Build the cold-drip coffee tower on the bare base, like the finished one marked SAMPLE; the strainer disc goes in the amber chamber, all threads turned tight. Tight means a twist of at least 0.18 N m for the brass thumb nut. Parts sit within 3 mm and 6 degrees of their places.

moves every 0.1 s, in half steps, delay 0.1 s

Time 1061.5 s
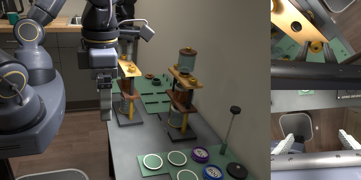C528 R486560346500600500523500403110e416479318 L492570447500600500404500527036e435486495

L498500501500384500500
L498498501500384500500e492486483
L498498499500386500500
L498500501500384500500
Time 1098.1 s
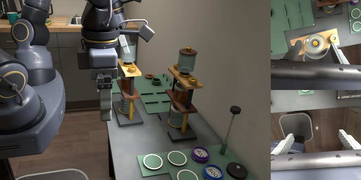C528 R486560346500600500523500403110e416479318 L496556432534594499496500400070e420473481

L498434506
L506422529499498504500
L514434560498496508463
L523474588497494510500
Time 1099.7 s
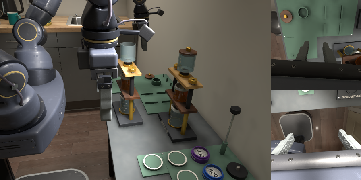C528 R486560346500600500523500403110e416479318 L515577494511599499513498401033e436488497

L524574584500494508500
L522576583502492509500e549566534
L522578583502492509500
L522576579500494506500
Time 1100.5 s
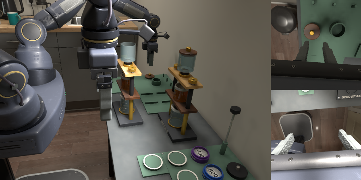C528 R486560346500600500523500403110e416479318 L524607524500600499521499402033e455516508

L502510509
hold
L499498498
L499502498
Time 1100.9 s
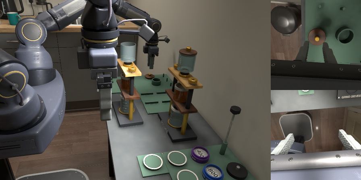C528 R485560346500600500523500403110e416479318 L525609526500600500521500402033e456517508

L499514496
L500528494
L499538496
L499540498
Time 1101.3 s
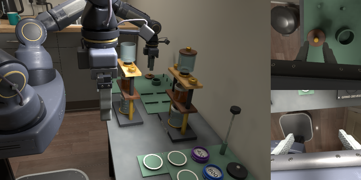C528 R486560346500600500523500403110e416479318 L525613525500600500521500402033e457520508

L498540499
L500536500
L498522499
L498506499
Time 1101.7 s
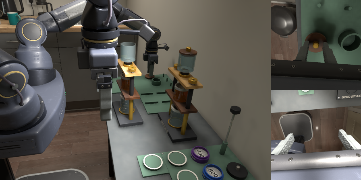C528 R486560346500600500523500403110e416479318 L525622525500600500521500402033e459524509

hold
L498498499500500500467
hold
hold
hold
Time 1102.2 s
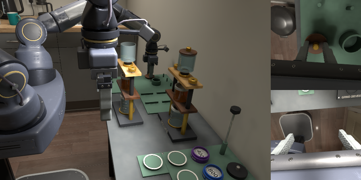C528 R486560346500600500523500403110e416479318 L525622525500600500522500402025e459524509

hold
hold
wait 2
L498472499
L499446498
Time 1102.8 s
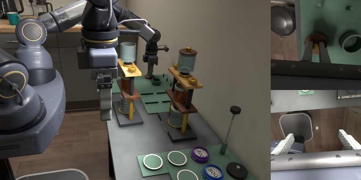C528 R486560346500600500523500403110e416479318 L525619525500600500522500402014e458523509

L496428491
L493430481
L487420465
L483410450
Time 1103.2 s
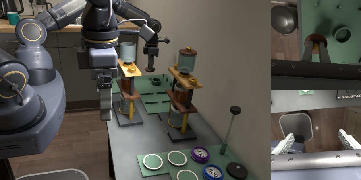C528 R486560346500600500523500403110e416479318 L524606522500600500522500402014e455513506

L479408436
L476410429
L475414425
L474414422
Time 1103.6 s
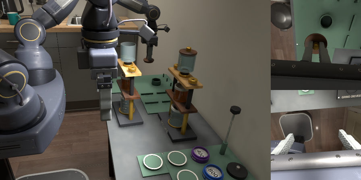C528 R486560346500600500523500403110e416479318 L520587508500600500521500402014e447498500

L473418420e464450473
L471420417
L472422415
L472422415
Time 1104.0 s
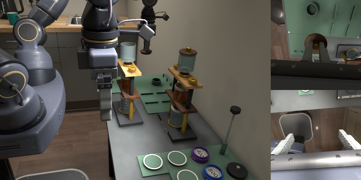C528 R486560346500600500523500403110e416479318 L514571491500600500522500402014e440488494

L472424415
L472426415
L471428411
L471428411
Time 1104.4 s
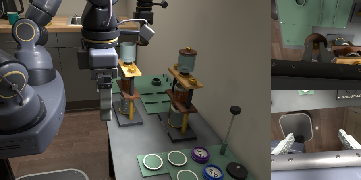C528 R486560346500600500523500403110e416479318 L509556473500600500521500402014e433481488

L469432410
L470434408
L469436404
L469442404
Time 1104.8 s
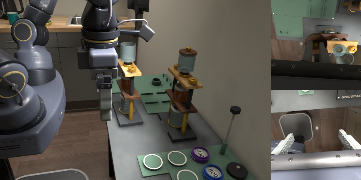C528 R486560346500600500523500403110e416479318 L502541452500600500522500402014e430477482

L465454401
L465468401
L473504420
L484534448
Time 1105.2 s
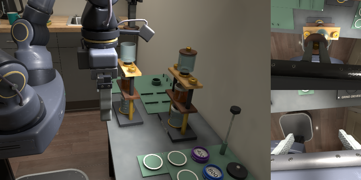C528 R486560346500600500523500403110e416479318 L496538434500600500522500402014e430476476

L490534476
L494512492
hold
hold
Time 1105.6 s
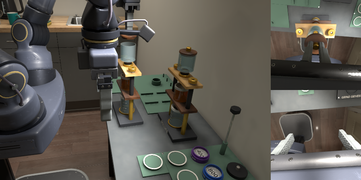C528 R486560346500600500523500403110e416479318 L496541432500600500522500402014e430476475

L499512502
L499524504
L497528503
L496522501
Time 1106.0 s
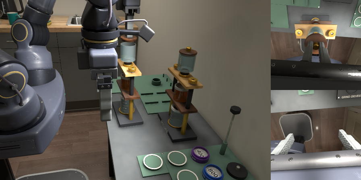C528 R486560346500600500523500403110e416479318 L496545432500600500522500402014e431476475

L496520501
L498520501
hold
hold
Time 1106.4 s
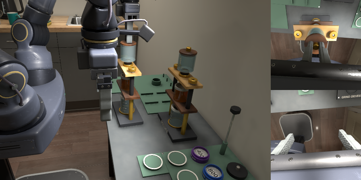C528 R486560346500600500523500403110e416479318 L496549432500600500521500402014e431476475

hold
L498502499500500500515
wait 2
L498500501
hold
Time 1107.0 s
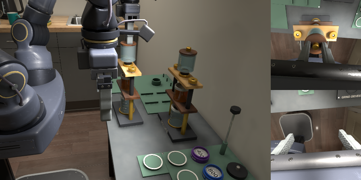C528 R486560346500600500523500403110e416479318 L496549432500600500521500402029e432476475

hold
L498486501
L496462501
L490438499
L478426496
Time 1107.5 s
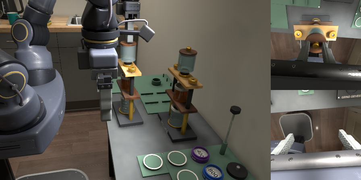C528 R486560346500600500523500403110e416479318 L496544432500600500522500402029e430476475

L455432491500500500540
L427450486500500500540
L403466481500500500540
L392474478500500500540
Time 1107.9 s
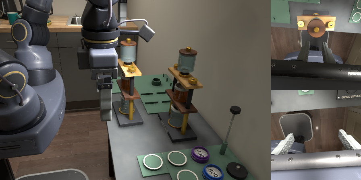C528 R486560346500600500523500403110e416479318 L483531429500600500522500402046e420472477

L396478477500500500540
L414482482500500500540
L437488487499500502540
L470494496
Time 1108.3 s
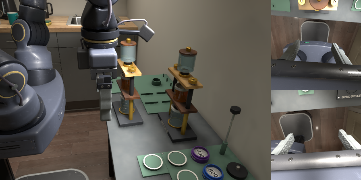C528 R485560346500600500523500403110e416479318 L465528425501600500522500402099e408470480

L492498500
L499498502500500500500
hold
L498500501
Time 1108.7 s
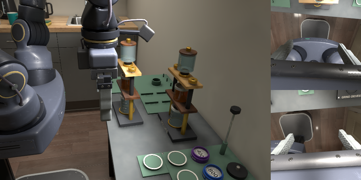C528 R486560346500600500523500403110e416479318 L464528425500600500522500402110e408470480

hold
hold
hold
hold
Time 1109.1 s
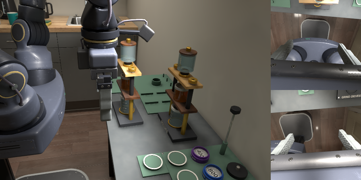C528 R486560346500600500523500403110e416479318 L464528425500600500522500402110e408470480

hold
hold
hold
hold
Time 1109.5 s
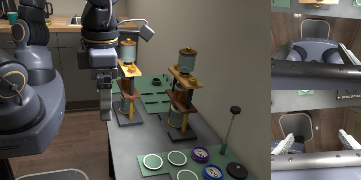C528 R486560346500600500523500403110e416479318 L464528425500600500522500402110e408470480

done
